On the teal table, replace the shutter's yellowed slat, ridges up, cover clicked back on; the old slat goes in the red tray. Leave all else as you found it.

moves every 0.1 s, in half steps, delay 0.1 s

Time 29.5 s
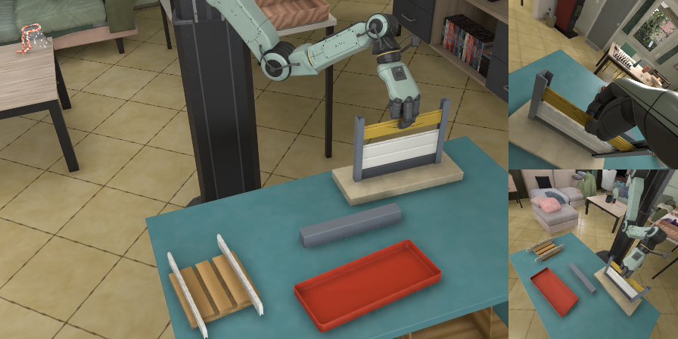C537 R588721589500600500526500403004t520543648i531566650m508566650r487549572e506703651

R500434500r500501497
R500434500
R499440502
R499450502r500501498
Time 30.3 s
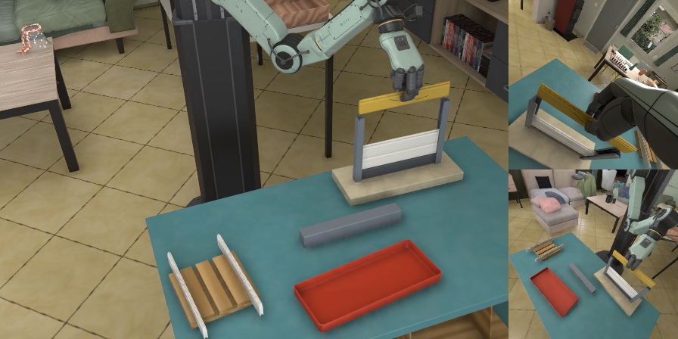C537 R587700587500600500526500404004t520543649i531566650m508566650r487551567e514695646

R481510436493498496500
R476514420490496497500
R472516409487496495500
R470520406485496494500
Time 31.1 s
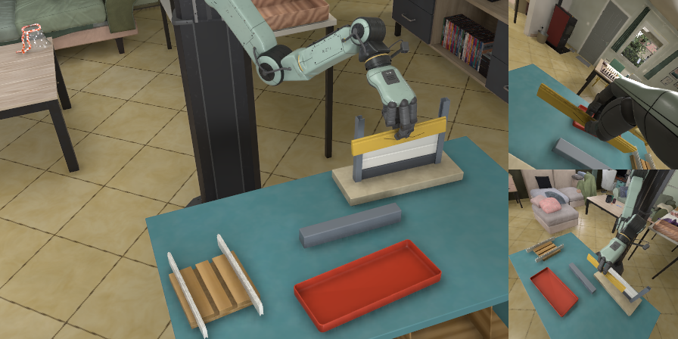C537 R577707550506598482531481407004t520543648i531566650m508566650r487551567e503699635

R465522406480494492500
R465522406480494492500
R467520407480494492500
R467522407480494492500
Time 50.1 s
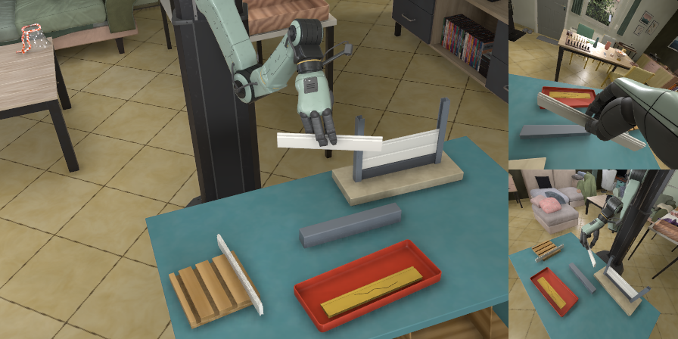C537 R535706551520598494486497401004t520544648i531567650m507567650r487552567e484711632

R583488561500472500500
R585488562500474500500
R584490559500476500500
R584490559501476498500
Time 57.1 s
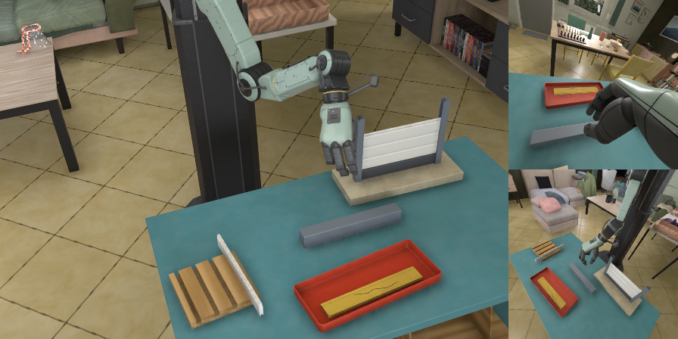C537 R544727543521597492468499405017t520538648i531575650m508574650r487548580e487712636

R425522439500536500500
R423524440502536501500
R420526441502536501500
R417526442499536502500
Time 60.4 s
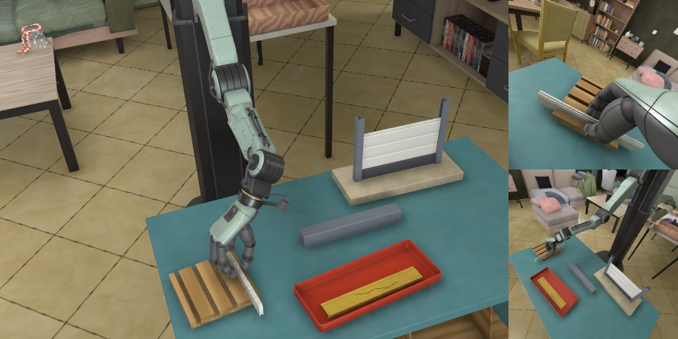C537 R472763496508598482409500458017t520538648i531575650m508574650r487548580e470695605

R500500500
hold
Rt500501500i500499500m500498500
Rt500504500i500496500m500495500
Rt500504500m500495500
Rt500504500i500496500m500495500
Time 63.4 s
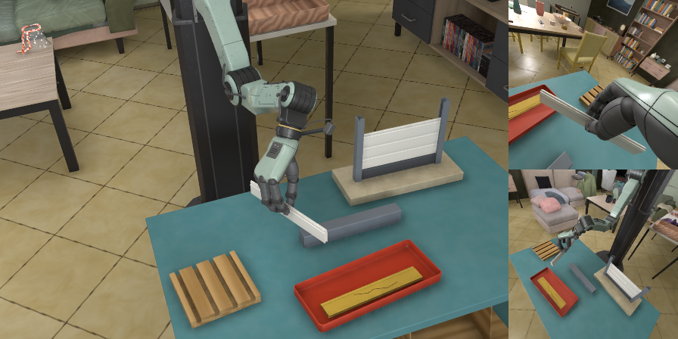C537 R505731518514598485430499429004t520544649i530568650m507567650r486552567e479707623

R576458557500464500500
R575460559500464500500
R574462558500466500500
R574464558500466500500
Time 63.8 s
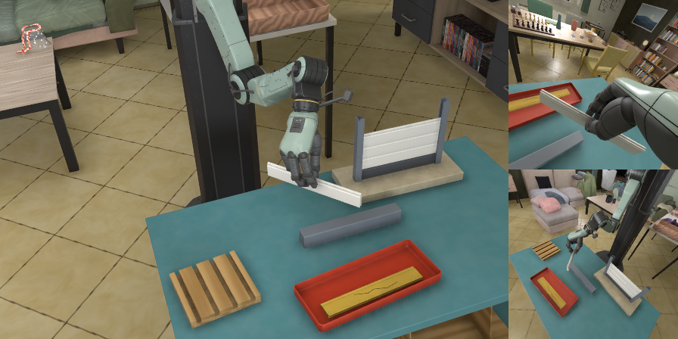C537 R522722531517598488451498413004t520544649i530568650m507567650r486552567e482710629

R574466558500464500500t501520493i499489496
R575466561501464498500
R575466563501466498500
R577468564500466500500
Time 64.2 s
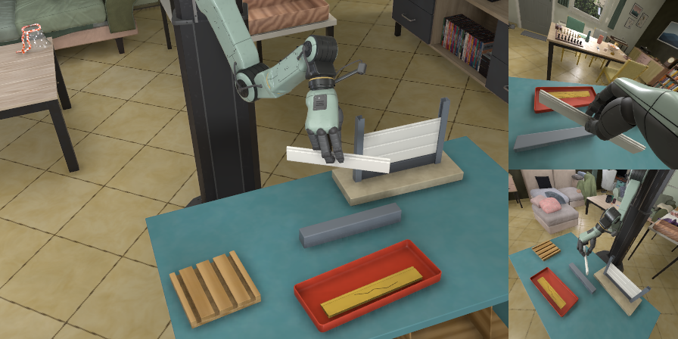C537 R539714545519598492476497403004t519544649i531567650m507567650r486552567e487711633

R577470564500468500500
R575472563500470500500
R574474565500470500500
R575476568502472501500
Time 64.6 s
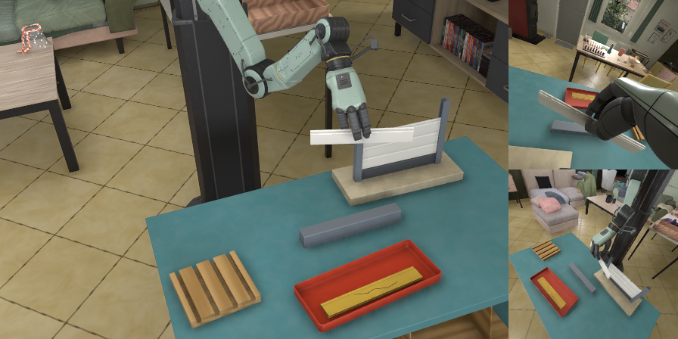C537 R556708559520598496500496400004t519544649i531567650m507567650r486552567e493709637

R575478568503474499500
R572480566501478498500
R565484562500482500500
R552490551500488500500
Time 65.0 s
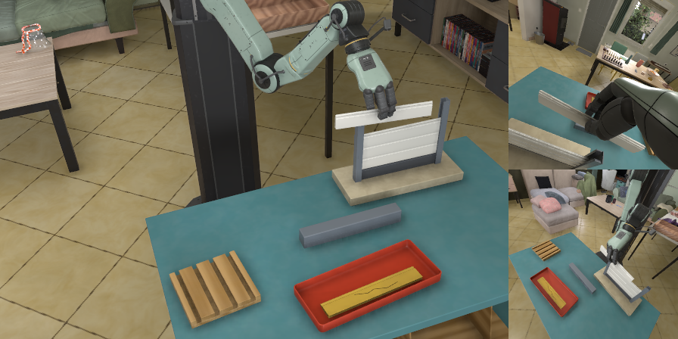C537 R572703574520598501519497402004t519544649i531567650m507567650r486552567e500707640

R543492540501492498500
R538496535
R537500537
R527504530
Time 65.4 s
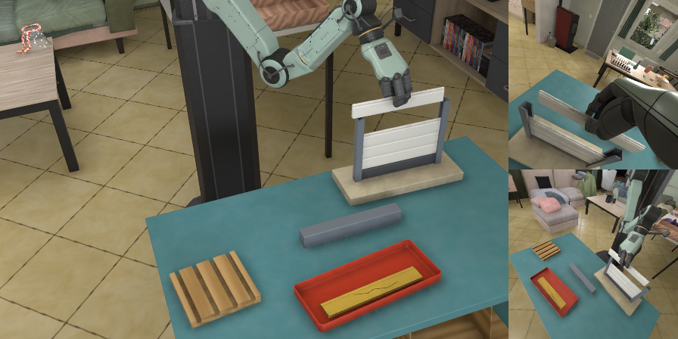C537 R583701584520598502526497403004t519544649i531567650m507567650r486552567e505705644

R517506520
R507506508
R502502501
hold
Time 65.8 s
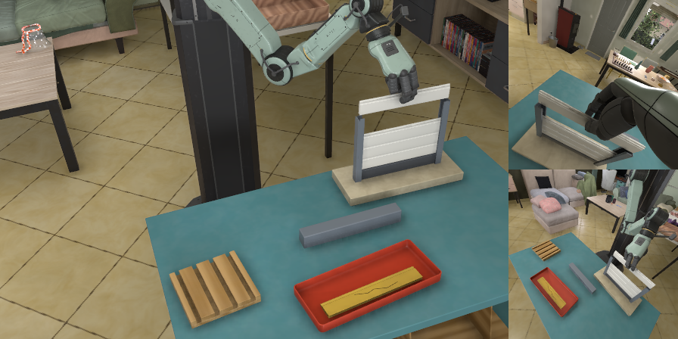C537 R587702589520598502526497403004t519544649i531567650m507567650r486552567e507705647

hold
hold
hold
hold
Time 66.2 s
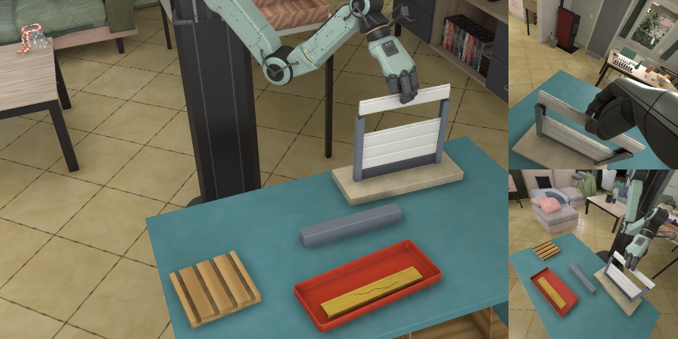C537 R587702589520598502526497403004t519544649i531567650m507567650r486552567e507705646

R498500499500498500500
R498502499
R497504501
R497506501500498500500
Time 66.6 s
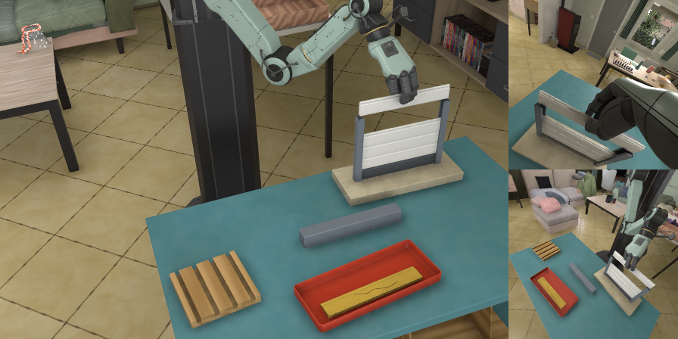C537 R587703589520598502527497404004t519544649i531567650m508567650r486552567e507705646

R500510500
R500514500
R500518500
R500522500
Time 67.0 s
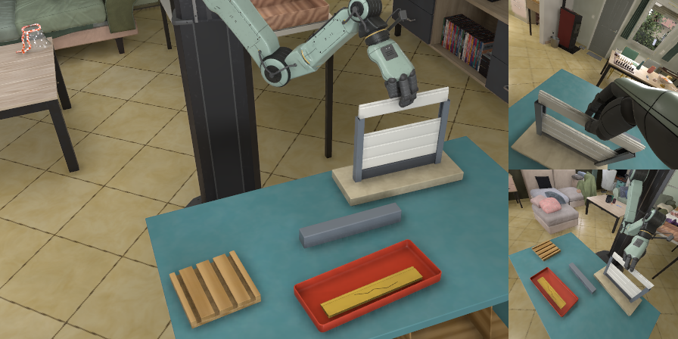C537 R587705589520598503528497404004t519544649i531567650m507567650r486552567e505706647

R500534500
R500546500
R497548501
R497542501
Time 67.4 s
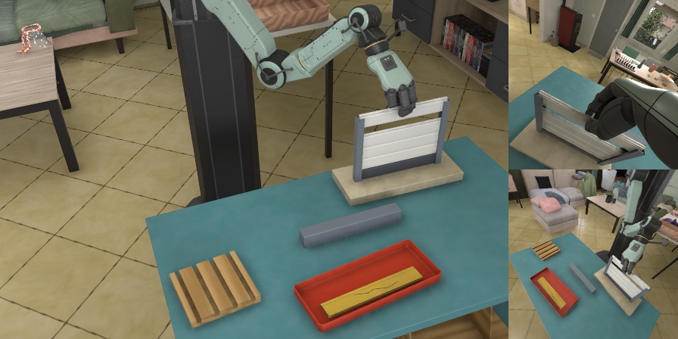C537 R587714589520598503528497404004t519544649i531567650m507567650r486552567e502709649

R500530500
R500516500
R500506500
hold
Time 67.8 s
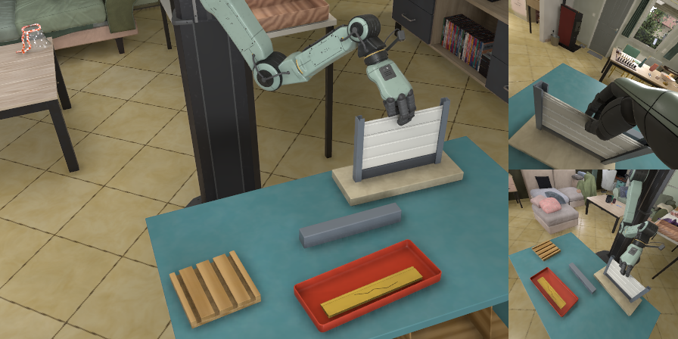C537 R587720589520598503528497404004t519544649i531567650m507567650r486552567e499711650

Rt500520492i497489495m500490495
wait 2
R500500500t500511497i499495498m499495498
Rt500500501i501500500m499500500
Ri501501500m500501500
Rt500499500m500501500
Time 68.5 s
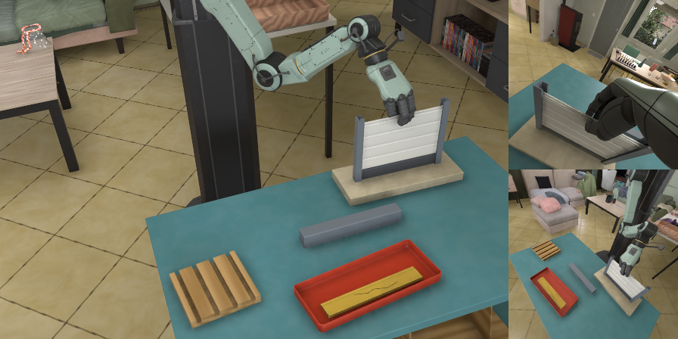C537 R587720589520598502527497404005t519543649i530567650m508567650r486552567e499711650

Ri500501500
Rt500499499m500501500
Rt500496499i500505500m500505499r500500501
Rt500491499i500508500m500510499r500498505
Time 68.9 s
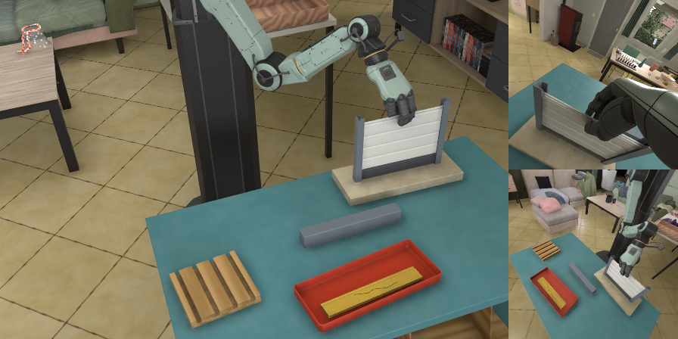C537 R587720589520598503528497404008t519541649i531569650m508569651r486552567e499711650

Rt500490500i500511500m500511500r501497508
Rt500489500i500511500m500511500r501497508
Rt500490500i500511500m500510500r500499506
Rt500490500i500510500m500510500r500499505
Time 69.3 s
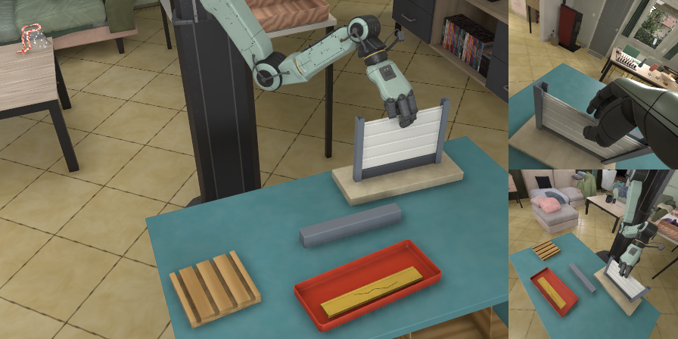C537 R587720589520598503528497404030t519531648i531580650m508581650r487549575e499711650

hold
hold
hold
hold
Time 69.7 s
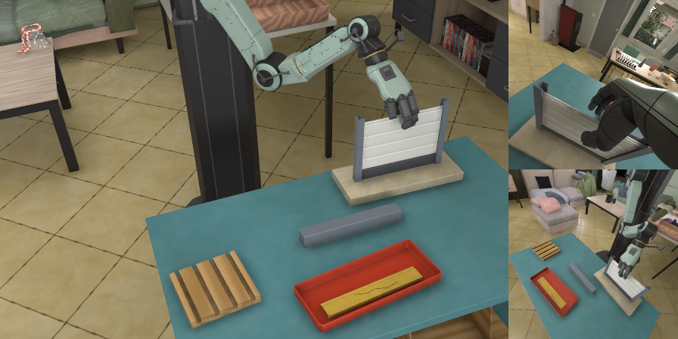C537 R587720589520598503528497404049t519522648i531590650m508590650r487548579e499711650

R500494500
R500486500
R500476500
R498468499
R496468494
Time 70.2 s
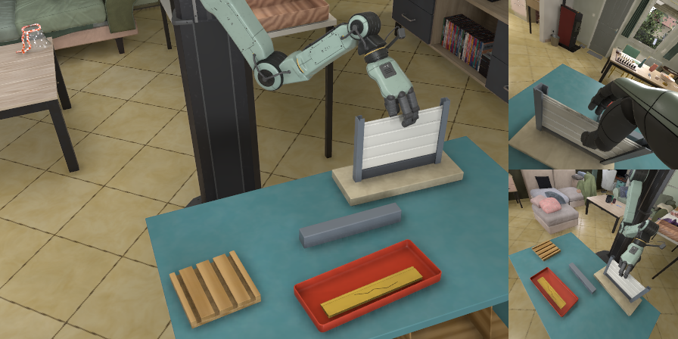C537 R587717589520598503528497404050t519521648i531590650m508590650r487548580e500711650

R491474482
R483480462499500502500
R473486443
R462496429500500504500
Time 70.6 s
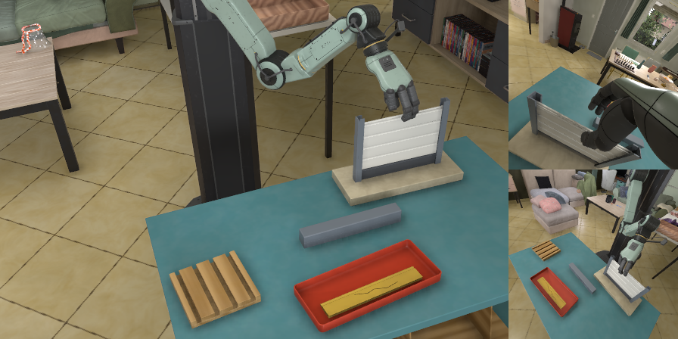C537 R585711584520598502528497404050t519521648i531590650m508590650r487548580e502708646

R455510421499500506500
R450524418498500508500
R449536424498498508500
R449548429498498508500
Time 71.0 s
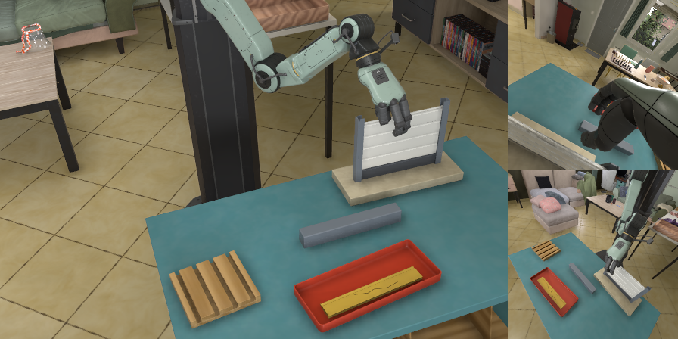C537 R575713568515599502528498404050t519521648i531590650m508590650r487548580e499707638

R451556434498500508500
R451562439498500508500
R452566444498500508500
R452570449498500508500
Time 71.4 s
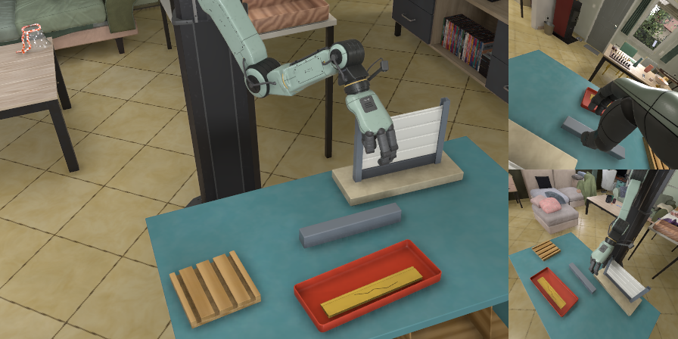C537 R564725553509600502529499404050t519521648i531590650m508591650r487548580e493708634

R455574452496500507500
R457578458496500507500
R458580463498500508500
R465574468
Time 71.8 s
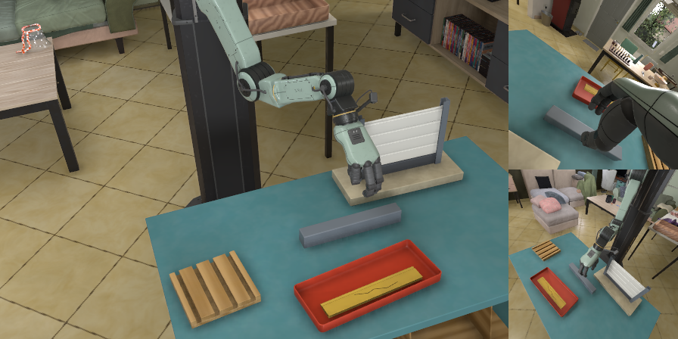C537 R554741542503600501530500404050t519521648i531590650m508591650r487548580e487710632

R473564477
R480550485497500501500
R490534493
R495518497
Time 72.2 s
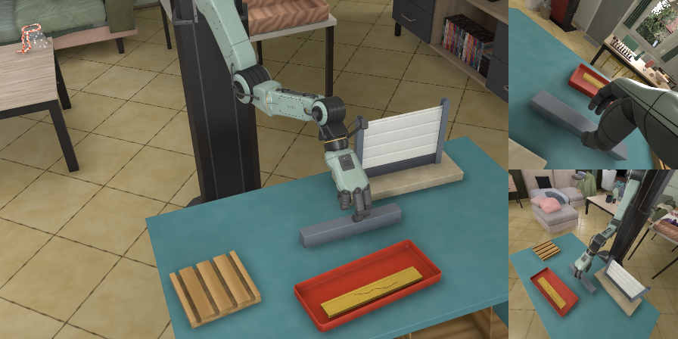C537 R547756537500600501530500405050t519521648i531590650m508591650r487548580e483711632

R498506499
hold
hold
hold
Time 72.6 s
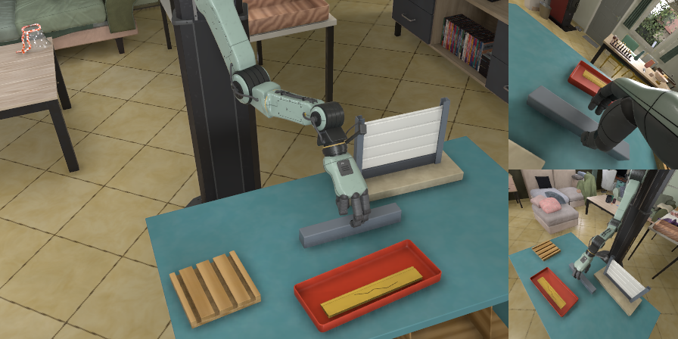C537 R547758536500600500530500405050t519521648i531590650m508591650r487548580e483712632

hold
R500504500
R500508500
R497512501
R497516501500498500500
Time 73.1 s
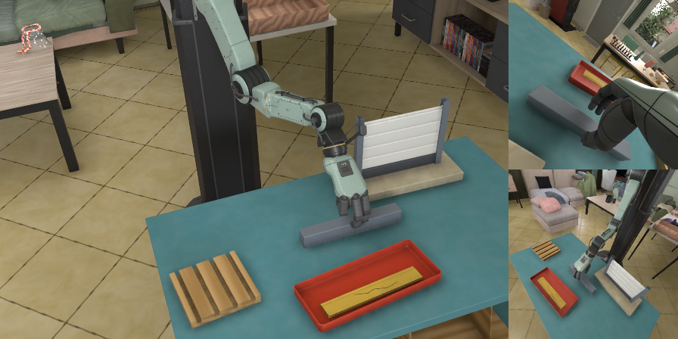C537 R547759536500600500530500405050t519521648i531590650m508591650r487548580e483712633

R499526502
R500534500
R500532500
R500522500
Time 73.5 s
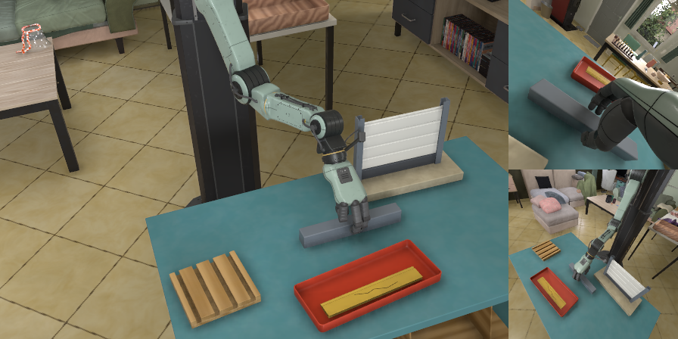C537 R547765536500600500531500405050t519521648i531590650m508591650r487548580e482712633

R500512500
hold
hold
hold
Rt501503500i500499500m500498500
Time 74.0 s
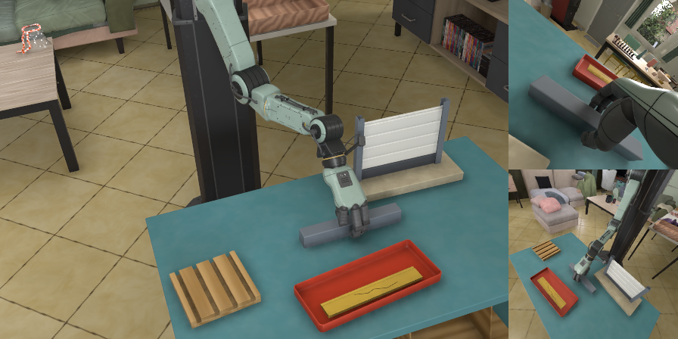C537 R547767536500600500531500405050t519521648i531590650m508591650r487548580e482712633

Rt501506500i500495500m500495500
Rm500495500
Rt500504500i500495500m500495500
Rt500503500i500496500m500495500
Rt500503500i500496500m500495500
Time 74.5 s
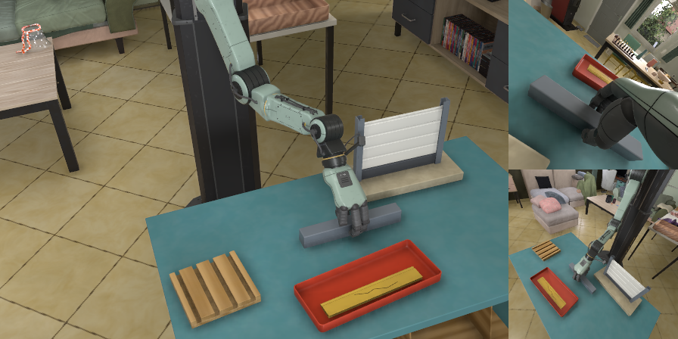C537 R547767536500600500531500405039t520527648i531585650m508585650r487548580e482712633

Rt500503500i500496500m500495500
Rt500499500i500499500m500500499
Rt500510498i499496499m500495498r500500499
Rt501521495i498491498m500490496r500500497
R500498500t502530491i498487496m500486495r500500496
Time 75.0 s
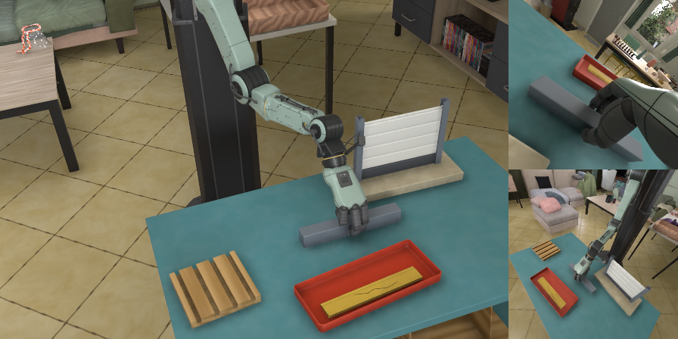C537 R547767536500600500531500405035t520528649i531582650m508582650r487548579e482712633

R500490500t503528492
R500478500t503528492i499486496m499485495r500500497
R502462501r500500497
R506446505r500500497
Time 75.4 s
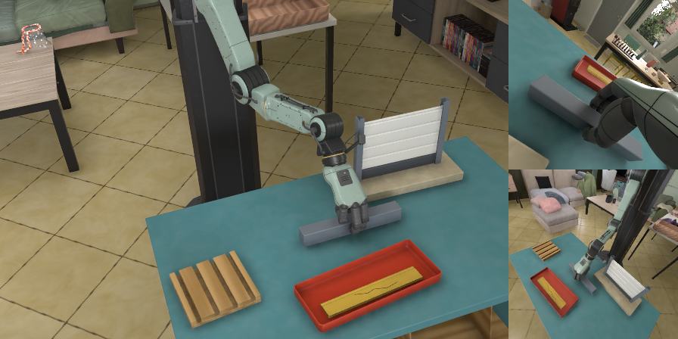C537 R547765536500600500530500405032t520530648i531581649m508581650r487548575e482712633

R513430509498500499500r500501497
R518418514494502499500r500501497
R523410521494502499500
R529408531494500499500r500501497
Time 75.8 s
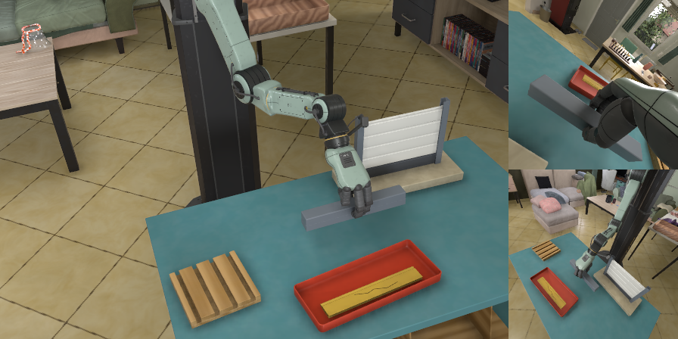C537 R549751538501600497530497405031t520530648i531581649m508581650r487549571e484712634

R532408534492500498500
R535414541492502498500
R538418549492502498500r500502499
R542422555490502497500
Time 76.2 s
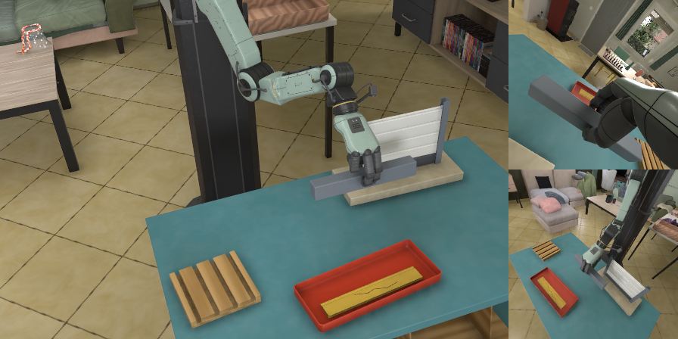C537 R556731545503600491529491405031t520530648i531581649m508581650r487550568e488711636

R543428560490502497500
R544434563492500498500
R547440567492500498500
R548446572492502498500
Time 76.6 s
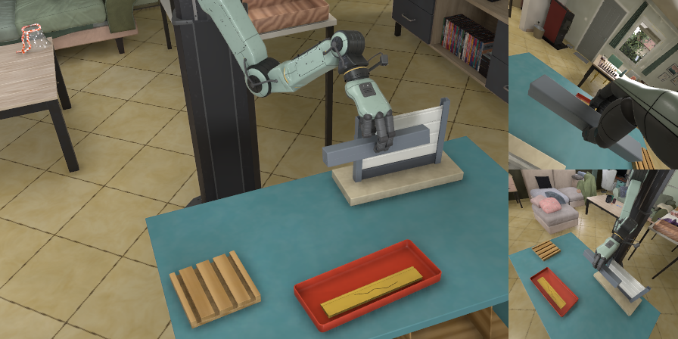C537 R565715558505599483528483405031t520530648i531581649m508581650r487552568e494710641

R550452577492502498500
R549460579492500498500
R548470581495500497500
R546480577496502498500
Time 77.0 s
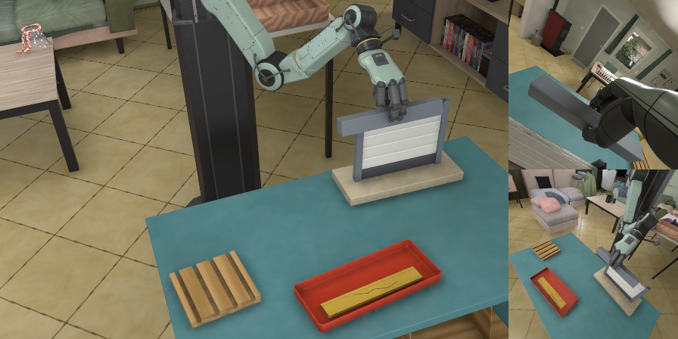C537 R576704574506597477526476407031t520530648i531581649m508581650r487552568e502709648

R541488566
R532498552500500500500
R522504536
R511508522
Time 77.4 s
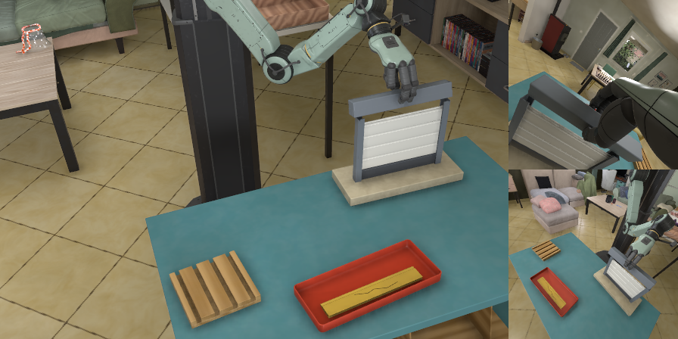C537 R585702589507596474525473407031t520530648i531581649m508581650r487552568e507708655

R504506509
hold
hold
hold
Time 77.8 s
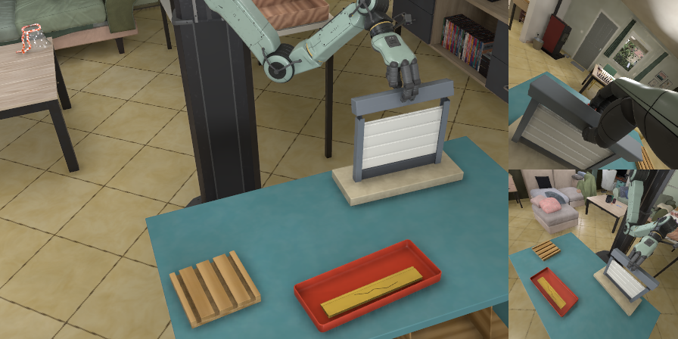C537 R587703592507597475525474407031t520530648i531581649m508581650r487552568e507708657

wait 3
R500504500497498501500
R500508500
R500512500
R498512499
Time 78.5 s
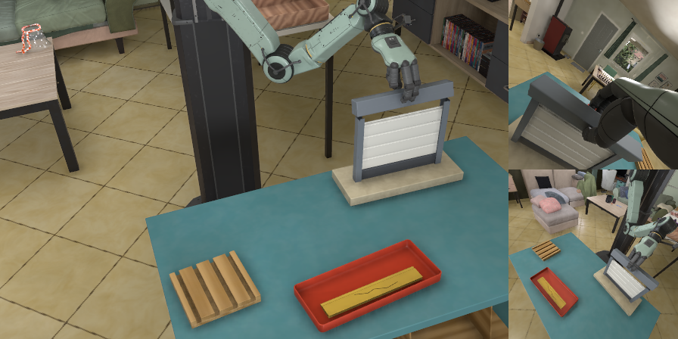C537 R587704591507596474526473407031t520530648i531581649m508581650r487552568e506709657

R499508497
R501504494502500501500
R503502490512500504500
R504500488523500507500
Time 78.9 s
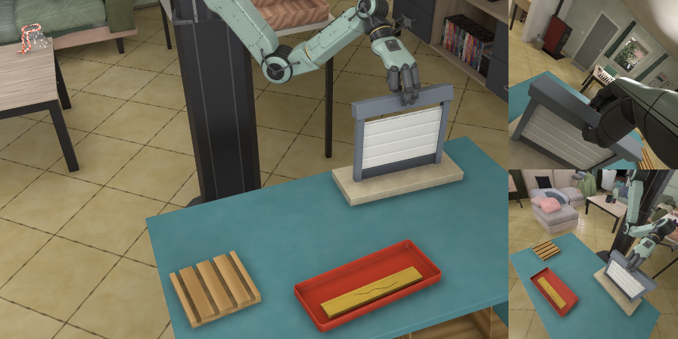C537 R587706591507596474526473407031t520530648i531581649m508581650r487552568e506709657

R503500486529500508500
R503502486529500508500
R502508492522500505500
R499510497513500502500
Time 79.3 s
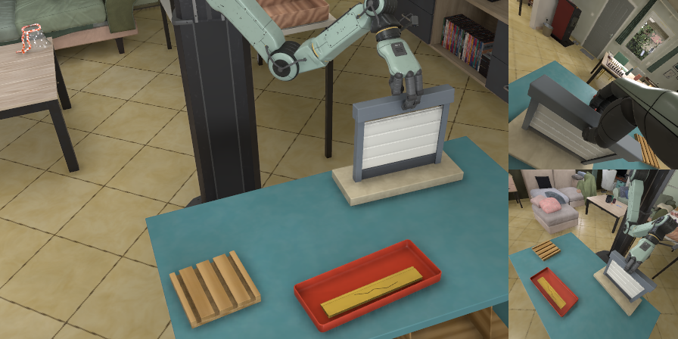C537 R588707589501600494527494404031t520530648i531581649m508580650r487552568e512702649

hold
hold
R499500502500500500500
hold
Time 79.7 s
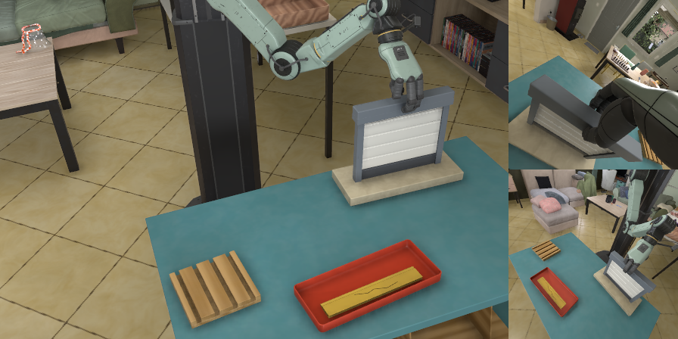C537 R587708589500600499527500404031t520530648i531581649m508580650r487552568e512701647

hold
R500506500
R500512500
R500516500
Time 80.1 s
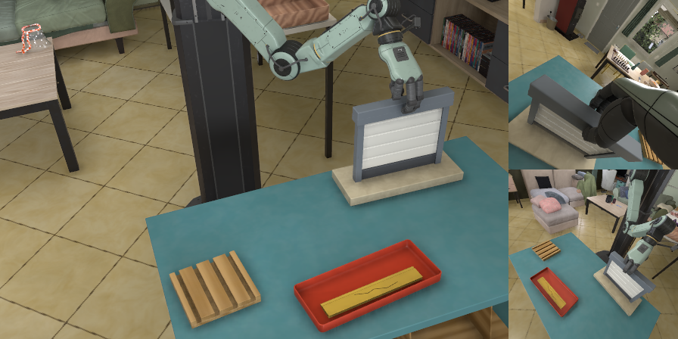C537 R588709589500600500527500404031t520530648i531581649m508580650r487552568e512701648

R500520500
R500528500
R500534500
R500542500
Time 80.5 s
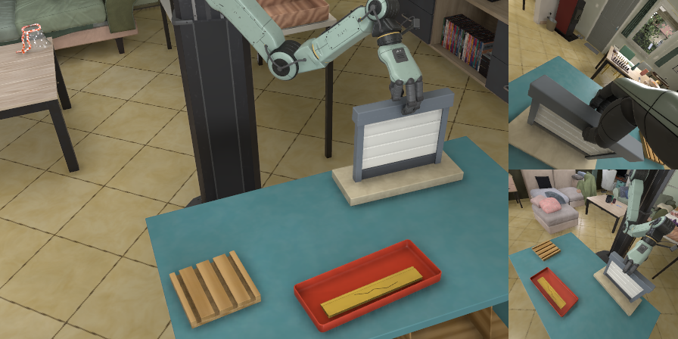C537 R588710589501600499527499404031t520530648i531581649m508580649r487552568e512702648

R500546500
R500546500
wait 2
R500538500
R500530500
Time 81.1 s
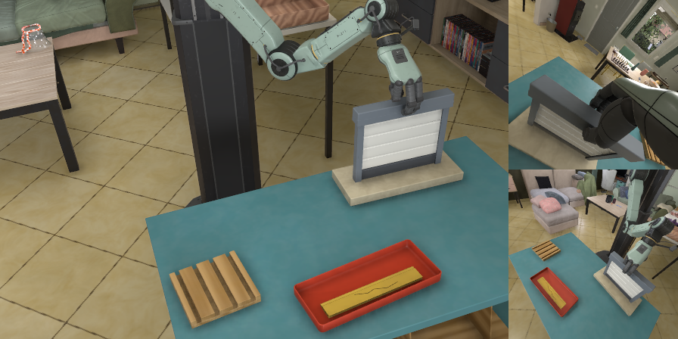C537 R588710589502600499527498404031t520530648i531581649m508580649r487552568e511702648

R500518500
R500508500
R500500500
R499494502
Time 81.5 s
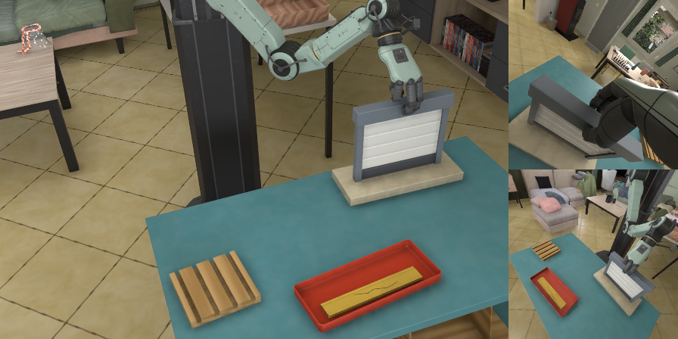C537 R588710589500600500527500404031t520530648i531581649m508580649r487552568e512702648

hold
hold
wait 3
Rt501514497i499493499m500493498
Rt500501500i500500501m500499500
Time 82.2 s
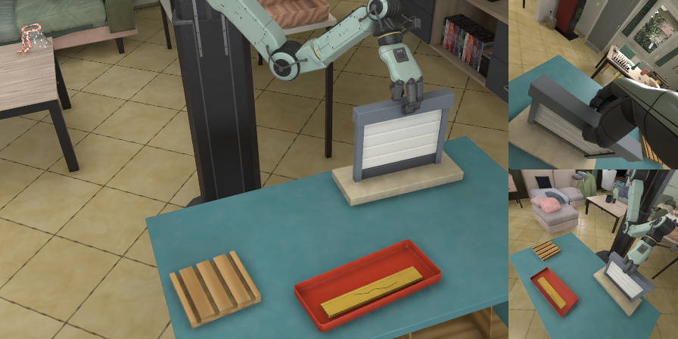C537 R588710589499600500527500404032t520530648i531581650m508581650r487552568e512702648

Rt500499500i500501500m500501500
hold
Rt500500499i500501499m500501499
Rt500499500
Rt500496500i500505500m500505500r500500501
Rt500493500i500508500m500508500r500498505
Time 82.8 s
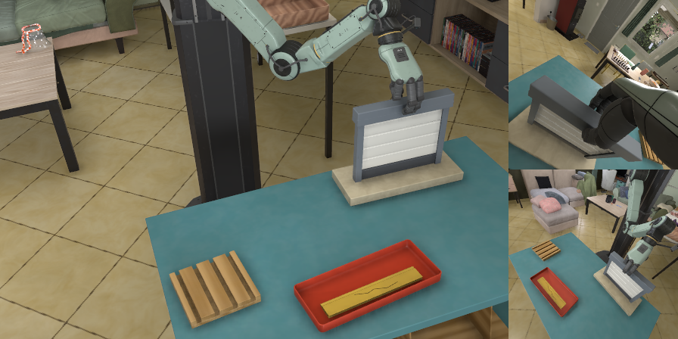C537 R588709589500600500527500404037t520528648i531584650m508583650r487552568e512702648

Ri500506500r500497508
Rt500497500m500503500r500497508
Rr500499506
Rr500500504
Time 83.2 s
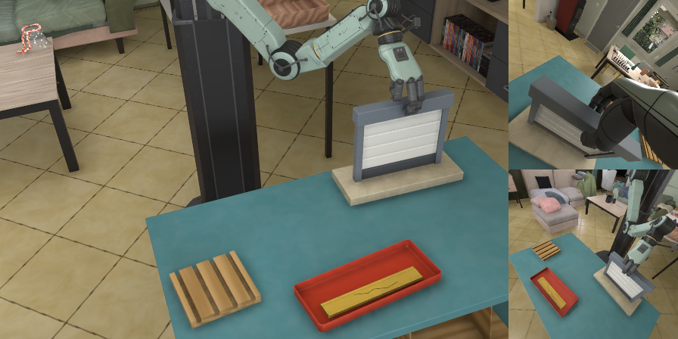C537 R588709589500600500527500404050t520521648i531590650m508591650r487549575e512701648

R498494499
R498484499
R500474500r500500501
R500464500
